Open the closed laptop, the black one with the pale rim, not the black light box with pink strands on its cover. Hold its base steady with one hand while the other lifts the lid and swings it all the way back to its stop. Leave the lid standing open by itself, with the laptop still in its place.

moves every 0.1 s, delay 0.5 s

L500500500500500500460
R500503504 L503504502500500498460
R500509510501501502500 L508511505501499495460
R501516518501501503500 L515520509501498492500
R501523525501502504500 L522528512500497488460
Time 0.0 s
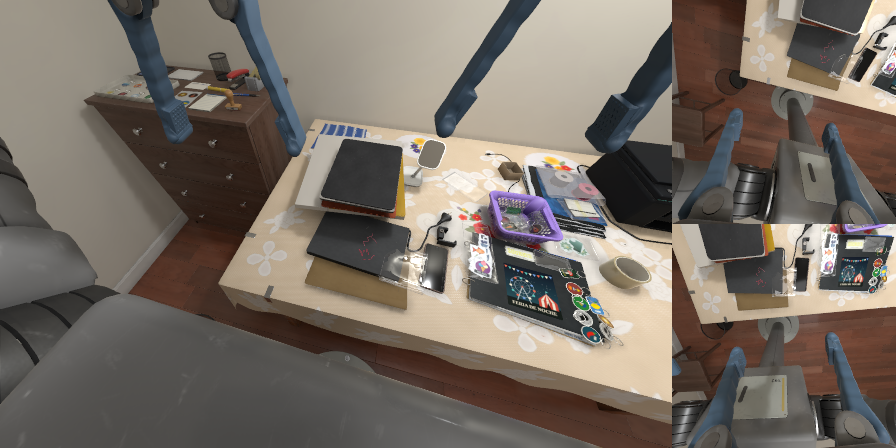C552 R542530302500600500599500483124e613494270 L470538310500600500599500484124e394505319

R501528532502502505500 L527535515499496485460
R500533537502502506500 L531541517497496482460
R501536539502502506500 L533544518496496481460
R501537540503503506500 L535545519494496480460
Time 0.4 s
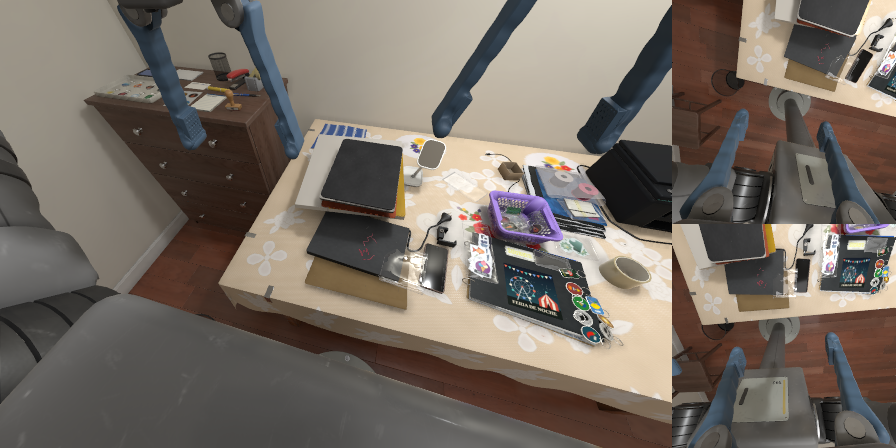C552 R542533305498600501598502483124e614497272 L473541311505600501599495485084e393508320

R500538539503503506500 L534544519493496480468
R500538539503503507500 L534544519492496481500
R500538539502503507500 L534544519492497481500
R500538538502503507500 L535544519492497481500
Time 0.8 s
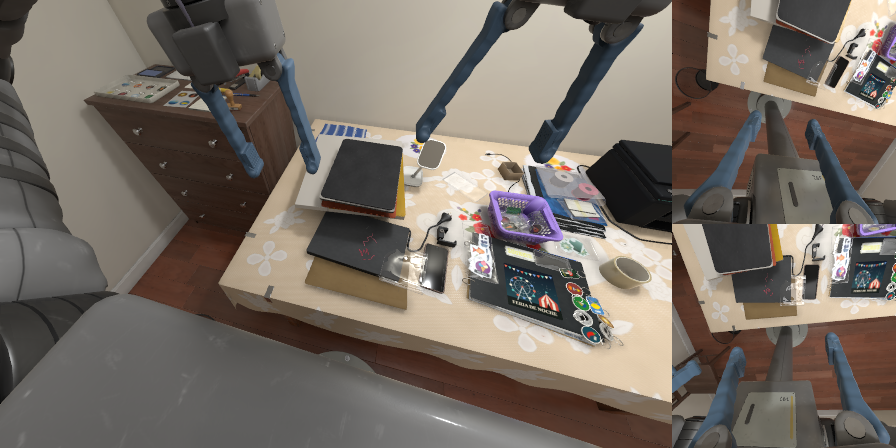C552 R542544317492600502598509480124e617506278 L483555317524597499596476490045e390523326

R499539537503502506500 L535544519493496481500
R498540537503502506500 L534544520493496481500
R498541536503503507500 L534544520494496481500
R497541536502503507500 L534544520495496480500
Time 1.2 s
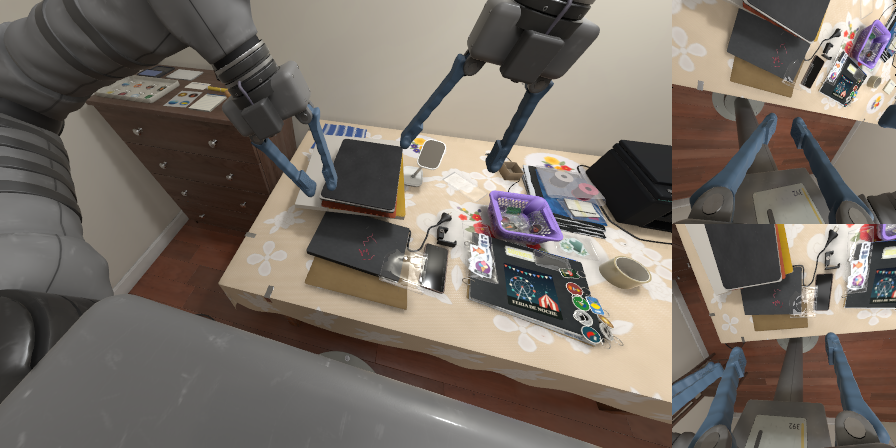C552 R542556329485599505596516478124e618514282 L494569323544590493590456497013e387536327

R497542534502503507500 L535544520497495480500e500542493
R496542534502502506500 L535544521499494480500
R496544532503503506500 L535544521501493480500
R495544531503503507500 L534544521504492480500
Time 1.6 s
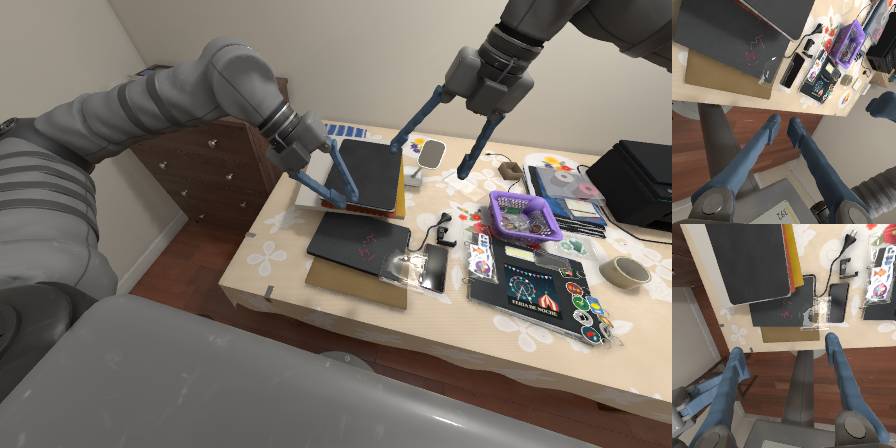C552 R541572345476597508593525475124e619529287 L508587331565574486576435506013e385557327

R494544528502503507500 L533543521506491480500
R494544527502502507500e494538506 L533542522509489481500
R494542523502502506500 L531539521511488482500
R494539519502502505500 L528534519512488485500
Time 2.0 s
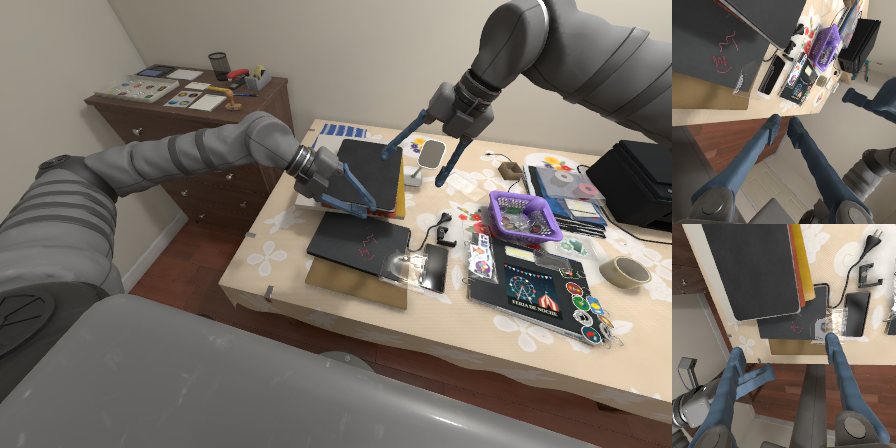C552 R540588357469594511590533473124e618540291 L520602338582556489557419512013e386573325

R493533514502502504500 L523529515512489487500
R493528510501502504500 L519524513511490490500
R495522507501502503500 L515519511509492492500
R496516505501501502500 L511514509508493495500
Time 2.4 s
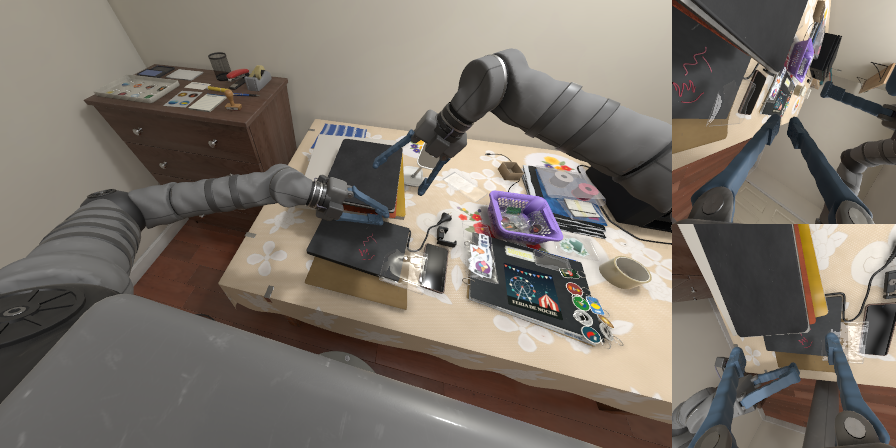C552 R538602366462592513587540471124e617550293 L531615344592538501538408511013e390586322

R497510503 L507509506505495497500
L503505503
L501502502
hold
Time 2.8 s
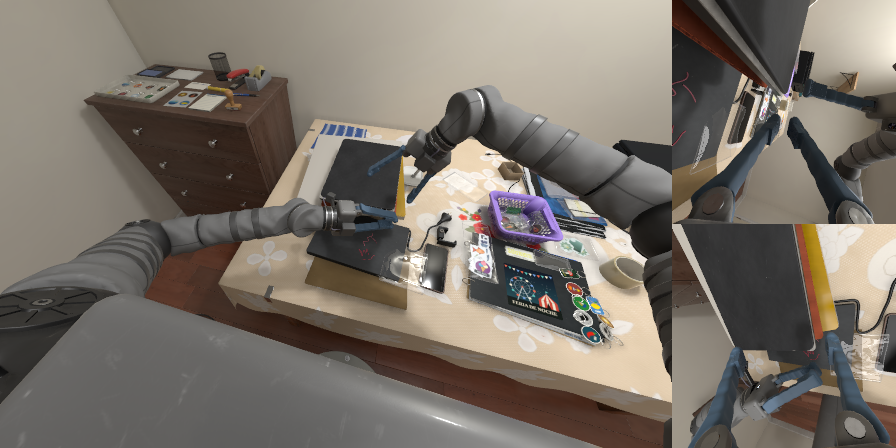C552 R535614371457589515583546469124e614561295 L540626350596521518521402501013e398605314

hold
R498502502500500501500 L501502509
R495504503 L503503516501499500500
R493506503 L502503519
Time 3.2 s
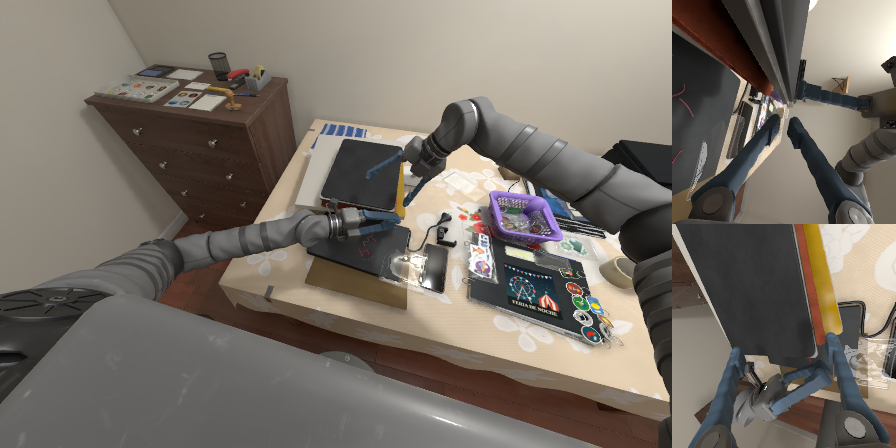C552 R535617371456589516583547469124e614563295 L542628352596517523518402498013e400611309

R493506503 L501502513
R495505502 L499501508
R496504502 L499500505
R497503501 L499500502
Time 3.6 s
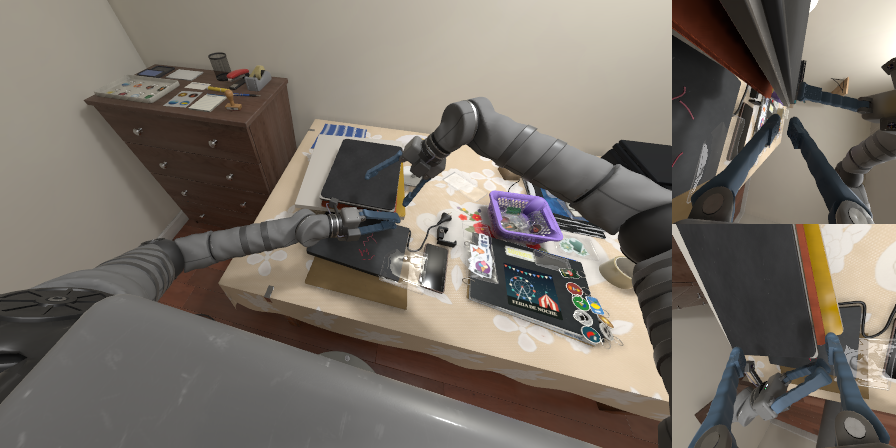C552 R534617372456588516583547469124e613564295 L542628354596517523518402497013e401610311

L499500502500500501487
L499499501
hold
hold
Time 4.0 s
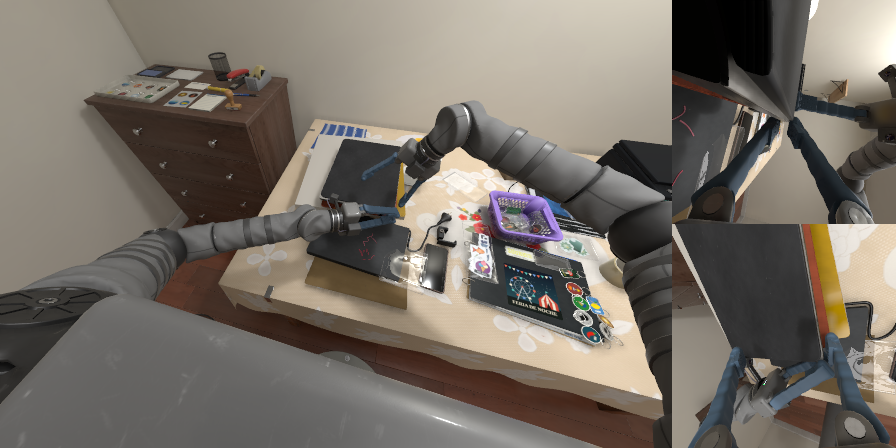C552 R532619373456588516583547469124e611565296 L542629358596517524518402497013e402607315

L500499501
hold
hold
hold
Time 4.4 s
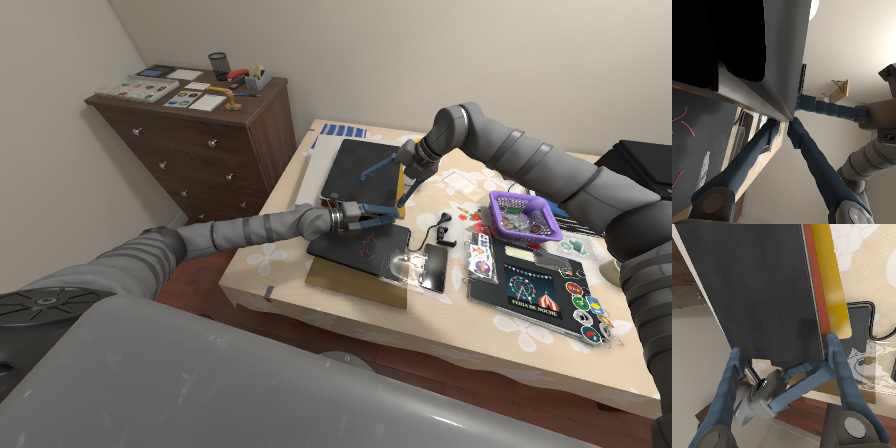C552 R531620373456588516583547469124e611565296 L542629358595518524519402497011e402607315

hold
R497500501500501500500 L499500501501500500500
R495501501 L500500500502500501500
R491500502501501501500 L502500499
R489498503501501502500 L504500497
R488497503501501503500 L506500496
R485496503 L507501495
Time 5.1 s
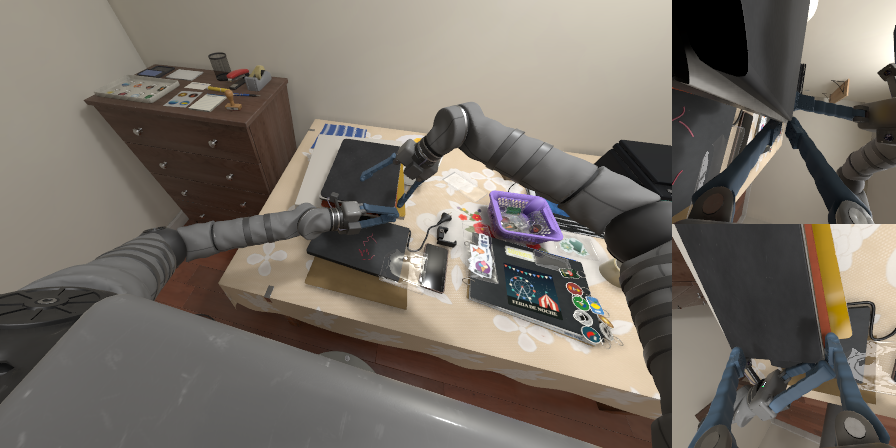C552 R531620373456588516583547469124e611565296 L542628358595518524519402496007e402607315

R485493503 L508502495
R486491502501500503500 L509504494
R487486502
R487482501
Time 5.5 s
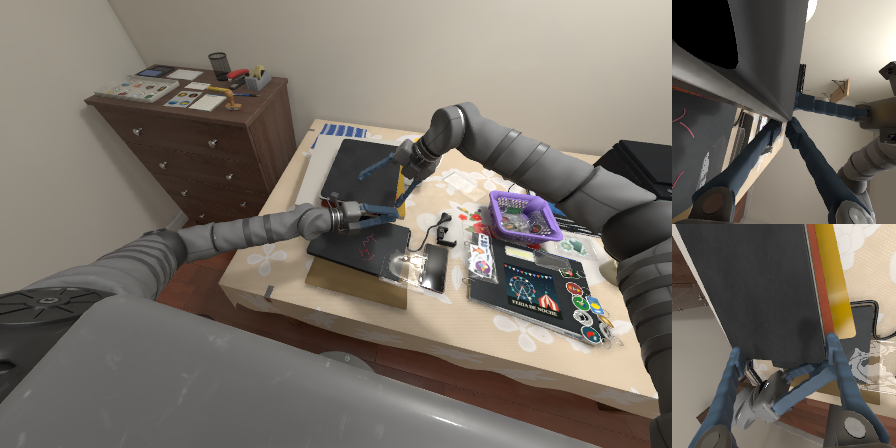C552 R530620374456588517582547468124e610565297 L542629358595518524520402495007e402608314

R487477501
R487477501 L509504493
R492484500500500502500 L508503494
R498492499501500503500 L505502496
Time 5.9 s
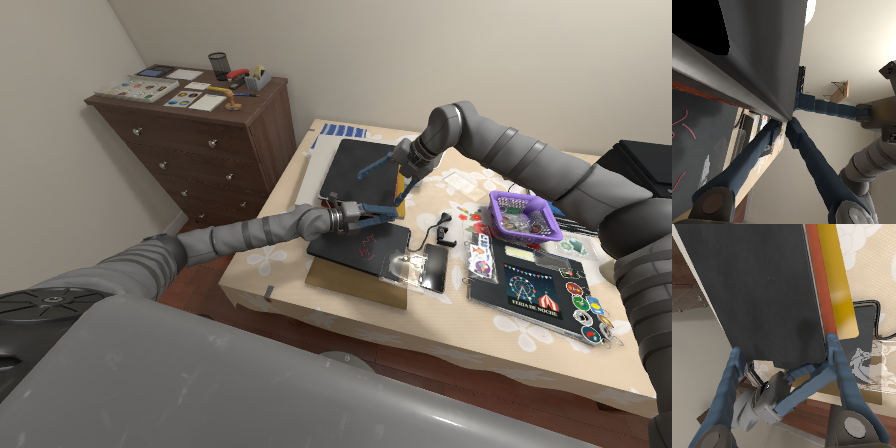C552 R529619374456588517582547468124e609564297 L541628358595518526520402494007e402610312

R504496498503501508500 L504501497
R510497498505503515500 L503500498
R513498498507505519500
R513500498507506520500
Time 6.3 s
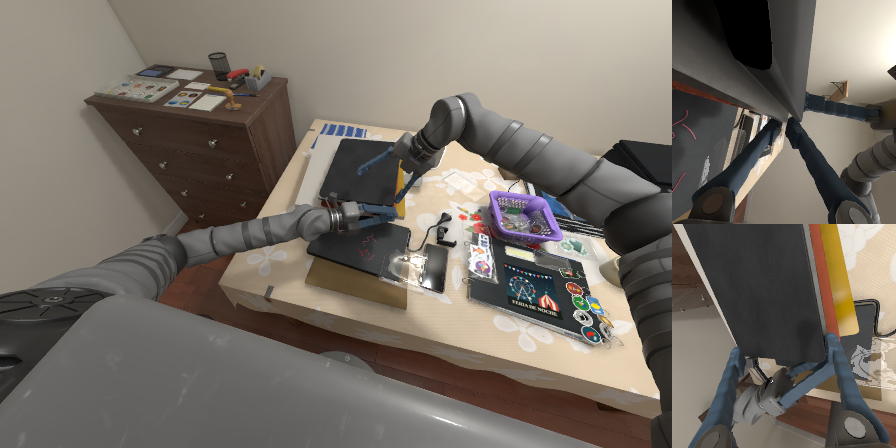C552 R529614374456588517582547468124e609561298 L541628358595518526520402494007e401610312

R510499499508505520500
R509498499508505519500
R506498499506503514500
hold
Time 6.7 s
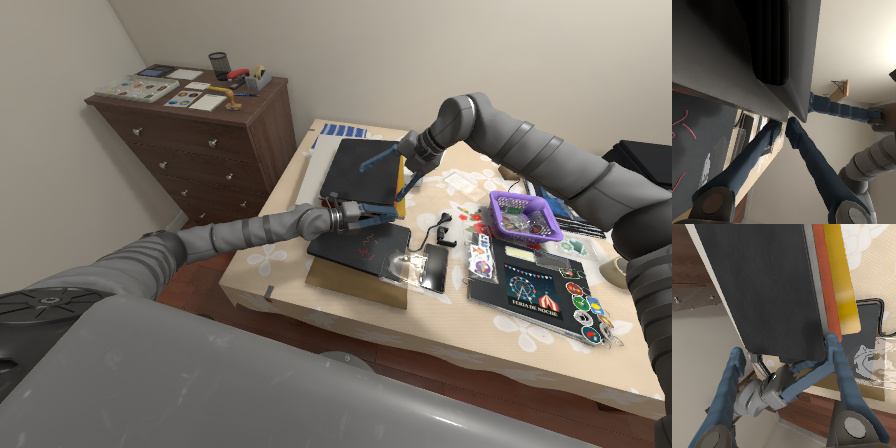C552 R531613373448583521577556469124e616568292 L542628358595518525520402495007e402608314

hold
hold
hold
R499496501502503505500
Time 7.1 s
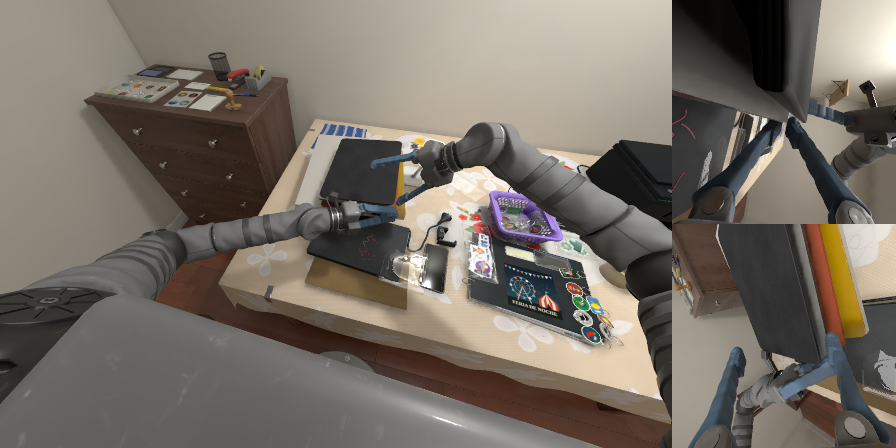C552 R534613373432566532559575471124e623579281 L542628358595518525520402495007e402608314

R498491502504505510500 L501501498
R498485502505507514500e503523482 L502503498
R499478502506508515500 L502505498
R498472502505508514500
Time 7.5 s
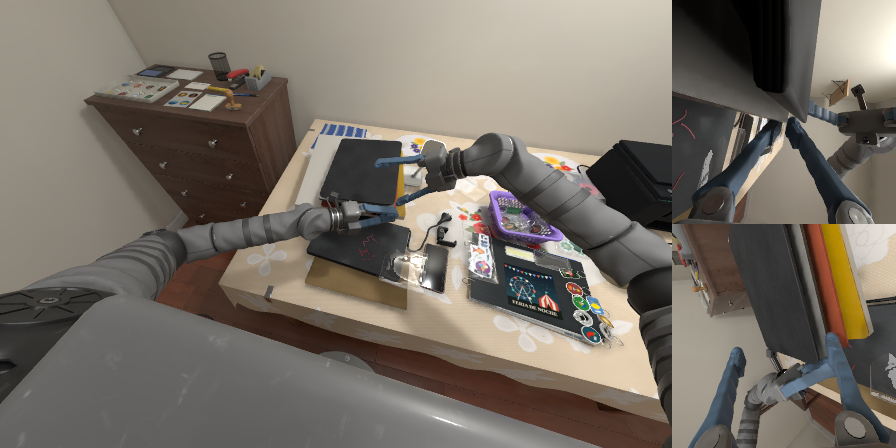C552 R535612373429562533556578472124e623580280 L542628358595518525520402495007e402608314

R493461503505507512500 L502506497
R487454505503507509500
R481450507501507506500
R473446509500507505500
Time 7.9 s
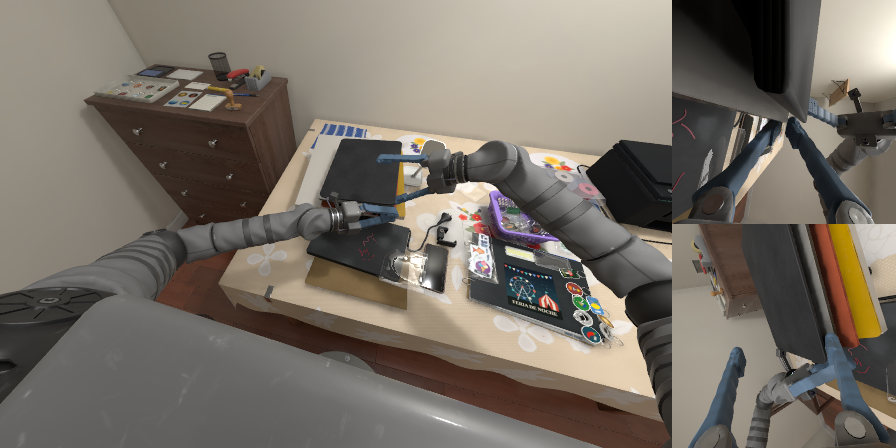C552 R535609373425551542543586472124e625587274 L542628358595518525519402495007e402608314

R466445511500508504500
R460445512500508504500
R456446513500508504500 L505506496
R453451514500508505500
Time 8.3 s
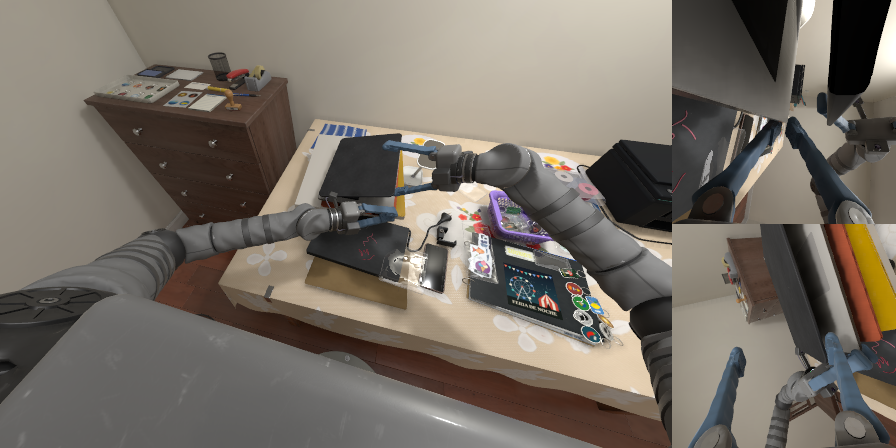C552 R533596375424542550532591472124e626586273 L541628359595517525519402494007e401608314

R451455514500508505500
R448461515500508505500e462487537
R444466516501507504500
R441472517501505504500 L505505496
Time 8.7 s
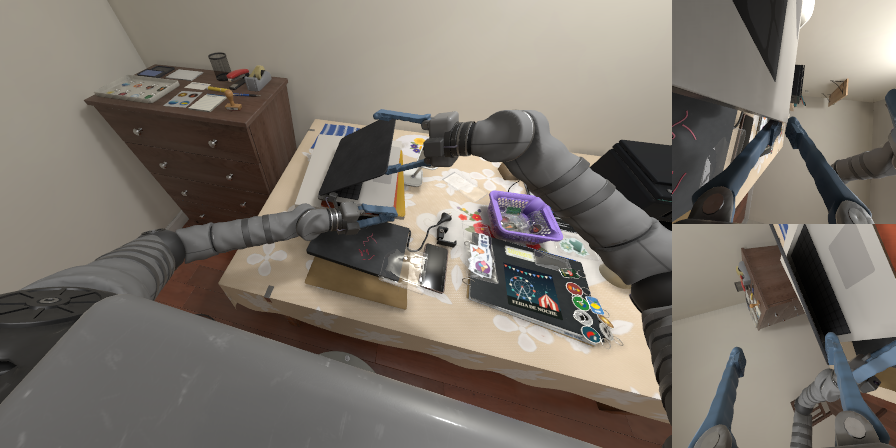C552 R523578378429542556528590468124e622577283 L541629359595517525519402494007e401608314

R438478517
R436485517501502503500
R436492517
R437498517
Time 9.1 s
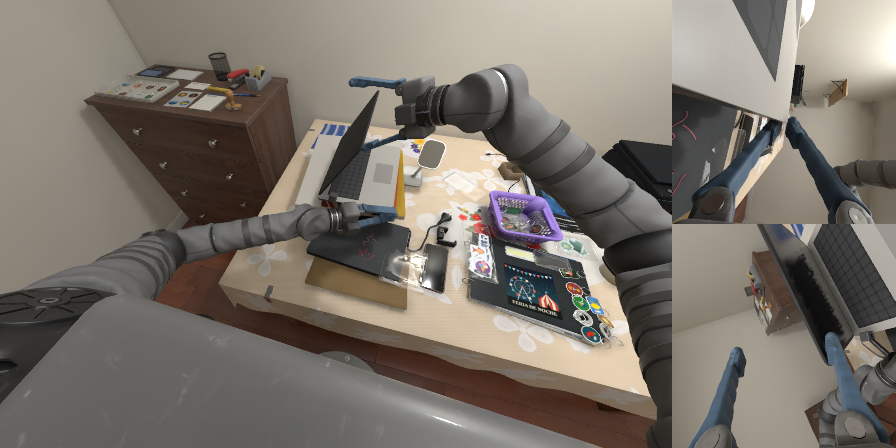C552 R507564383433541562523591465124e611570295 L541629359595517525519402494007e401608314

R440504517
R444509516e449509513
R449512514
R455514513
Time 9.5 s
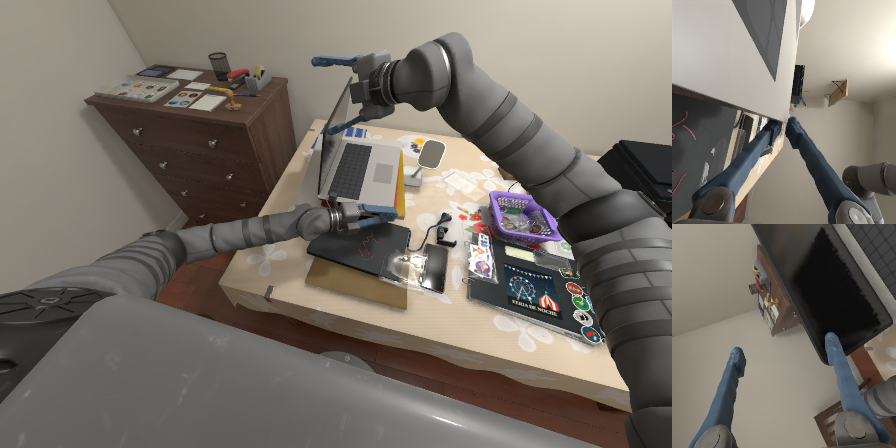C552 R486559388434541563522591464124e594565306 L541628359595517525519402494007e401608314

R461515511
R469513509
R476511507
R483508505
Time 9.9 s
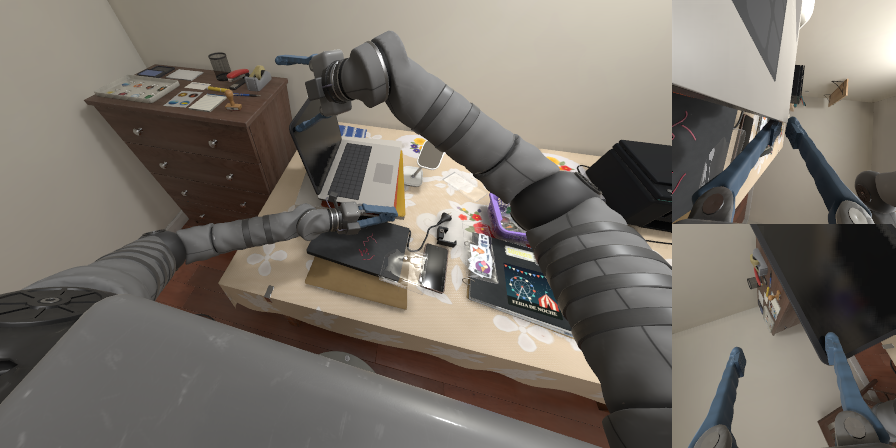C552 R467562393434541563522591464124e577565312 L541628359595517525519402494007e401608314

R487506504
hold
hold
hold
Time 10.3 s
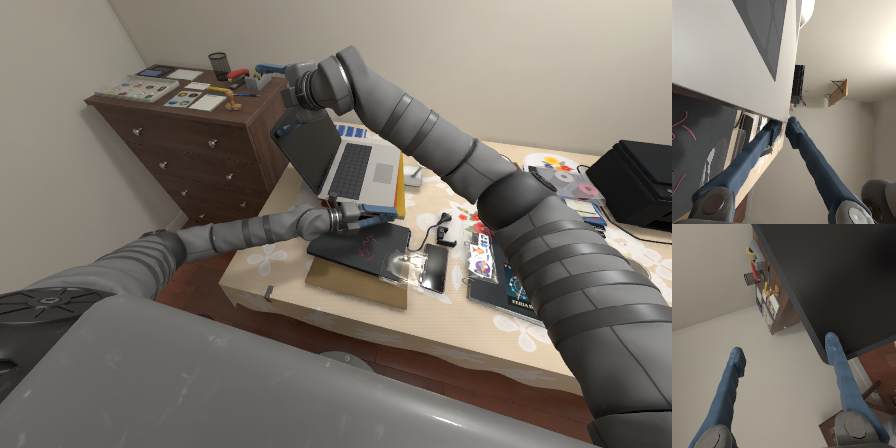C552 R458566396434541563522591464124e569566313 L541628359595517525519402494007e401608314

hold
R504497499 L504503497
R515494495 L503501498
R530491488 L503500498
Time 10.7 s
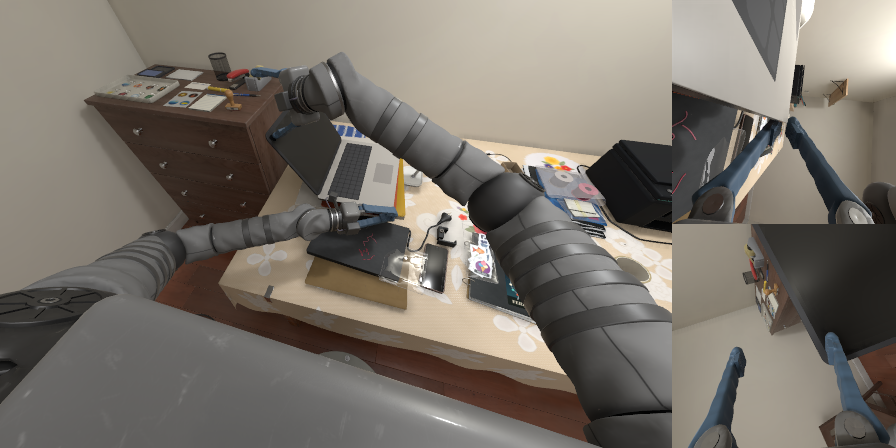C552 R455568396434541563522591464124e565567313 L541629359595517525519402494007e401608314

R542490482501500501500 L502500498499501500511
R547491476
R548493472e550506485
R547495469e549507483
R546497468e548507480 L500499499
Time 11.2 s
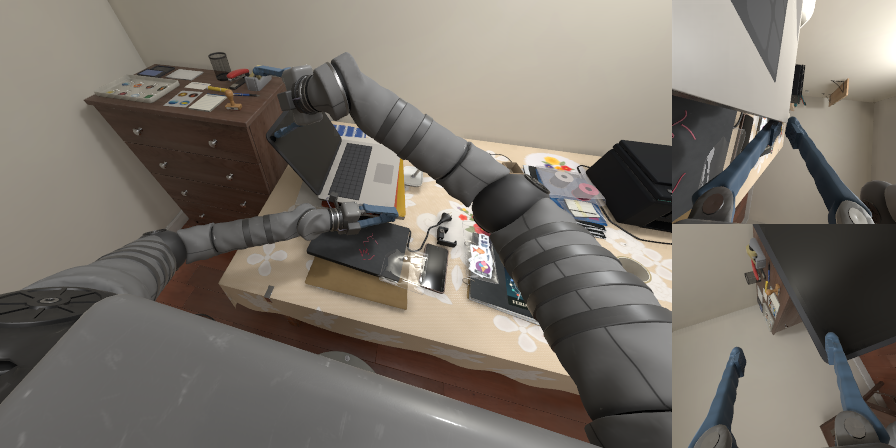C552 R459566395434539564520591465124e570567312 L542628358595518525520402494007e402608314

R546499467 L500499494500501500500
R545501466 L499497487500502500500
R544501465 L496494480501504499500
R543502464 L492489475501505498500
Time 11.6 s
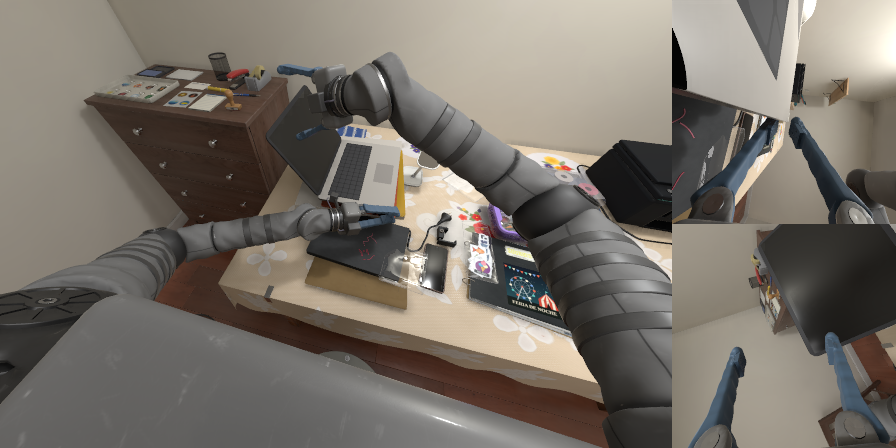C552 R476563385433538564520592466124e588570307 L542629358595518524519402495018e402607315

R542504463 L487484472500506498500
R542504462 L483480471500507498540
R540505463 L481477473500508498540
R538505464 L479476475500508497540
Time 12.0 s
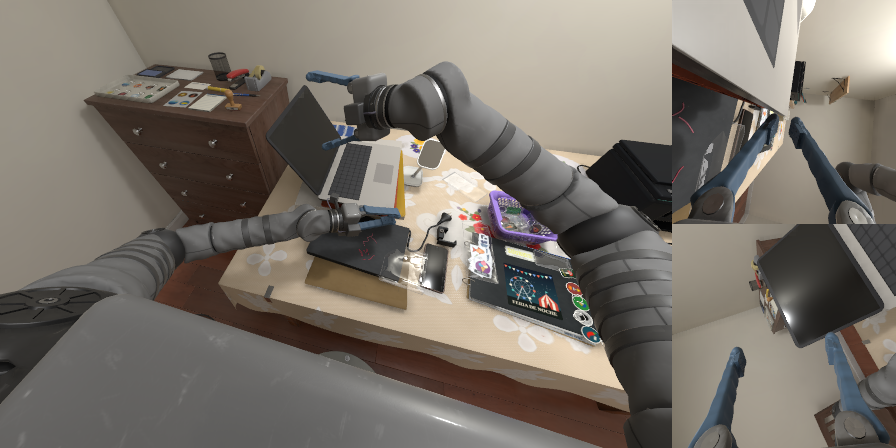C552 R492563373433538564520592466124e605572299 L542628354596517522519402494018e400607314

R533505468 L477475477500508497540
R528505473 L477476479500507497534
R521503480 L481480483500506498500
R514503486 L487486488500505499500
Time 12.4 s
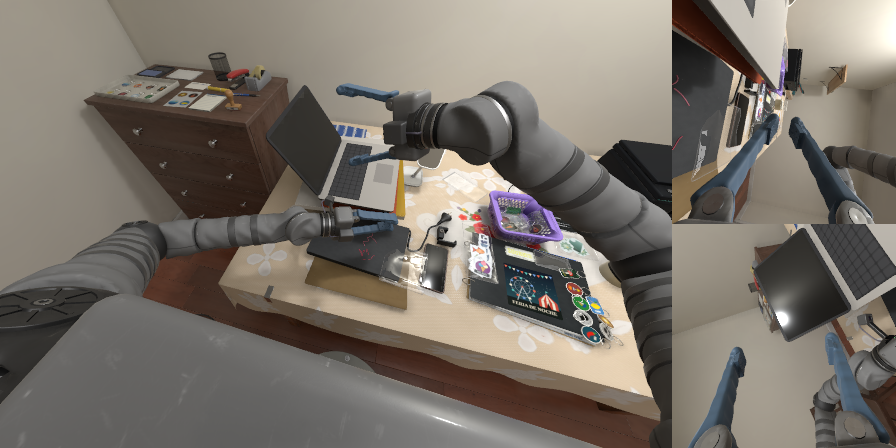C552 R507564360433538564520592466124e620573286 L536621344598515514516402492018e392597316

R507501492 L493492493
R503501497
hold
hold
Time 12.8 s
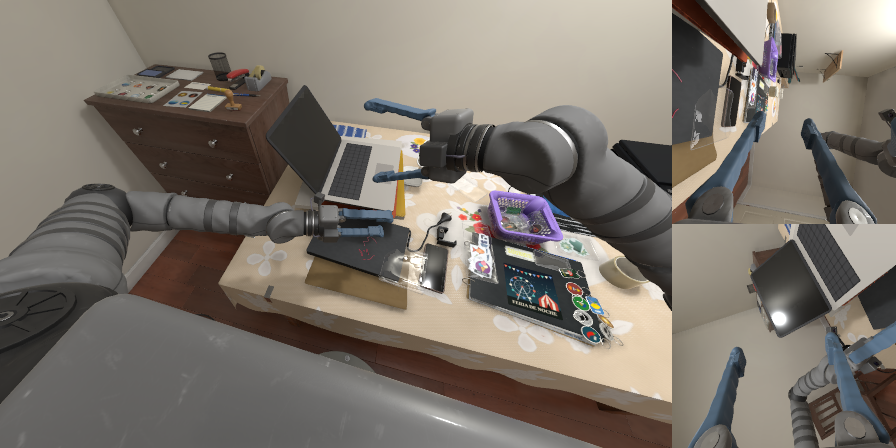C552 R517565351433538564520592466124e628574277 L529614338599512507513401491058e387582321

hold
hold
hold
hold
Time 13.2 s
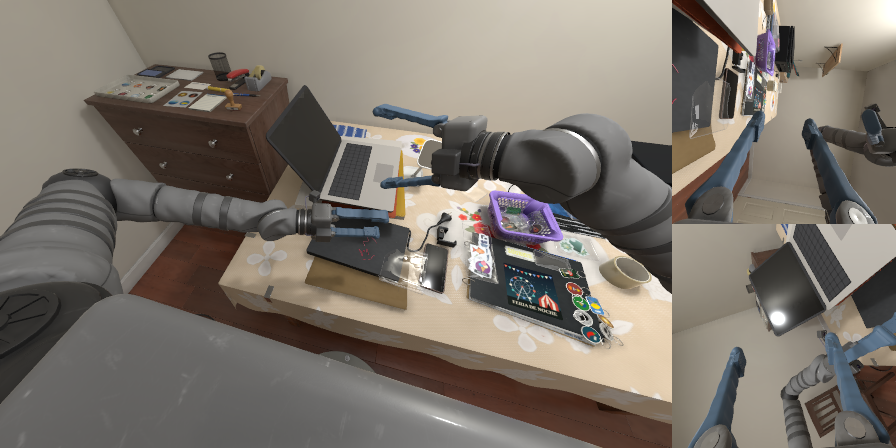C552 R520566348433539564520592466124e632574272 L526611335599511504512401490061e384574322

hold
hold
hold
hold
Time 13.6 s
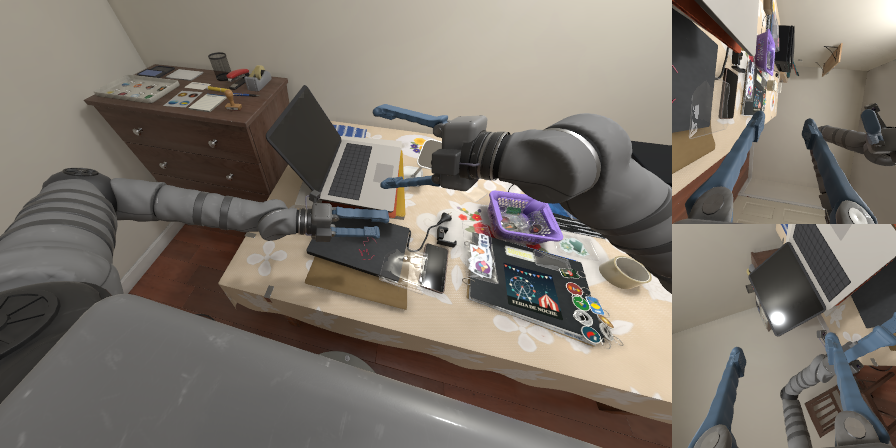C552 R520566348433539564520592465124e632574272 L526611335599511504512401490061e384574323

hold
hold
hold
hold
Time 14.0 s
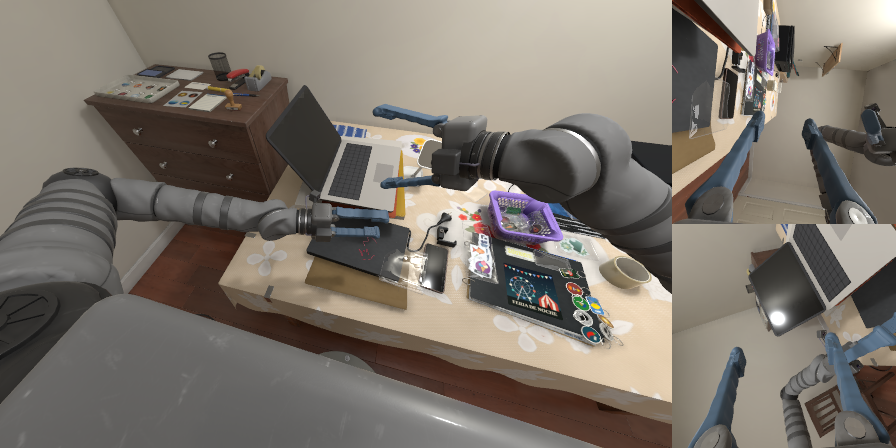C552 R520566348433539564520592465124e632574272 L526611335599511504512401490061e384574323

done
